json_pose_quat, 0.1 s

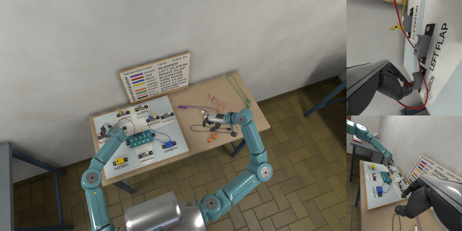R 470 -389 243, -3 31 -95, 75 63 18, 15, tips 15 26 125, 15 68 126, 7 44 74. L 714 209 59, 3 70 -71, -100 3 -1, 2, tips 18 -36 123, 16 -61 125, 7 -45 62. Base. Camera 96 -78 1356, 41 -13 -90, -33 -94 -2
{"right": {"position": [0.470, -0.389, 0.243], "rotation": [0.079, -0.406, -0.901, -0.135], "gripper": 0.015, "thumb": [0.015, 0.026, 0.125], "index": [0.015, 0.068, 0.126], "middle": [0.007, 0.044, 0.074]}, "left": {"position": [0.714, 0.209, 0.059], "rotation": [0.278, -0.644, 0.663, 0.261], "gripper": 0.002, "thumb": [0.018, -0.036, 0.123], "index": [0.016, -0.061, 0.125], "middle": [0.007, -0.045, 0.062]}, "base": [0.000, 0.000, 0.000]}

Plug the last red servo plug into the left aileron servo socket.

{"right": {"position": [0.471, -0.389, 0.243], "gripper": 0.014, "index": [0.015, 0.067, 0.126], "middle": [0.006, 0.044, 0.075]}, "left": {"position": [0.715, 0.210, 0.059], "rotation": [0.227, -0.664, 0.680, 0.213], "gripper": 0.001, "thumb": [0.018, -0.035, 0.123]}}
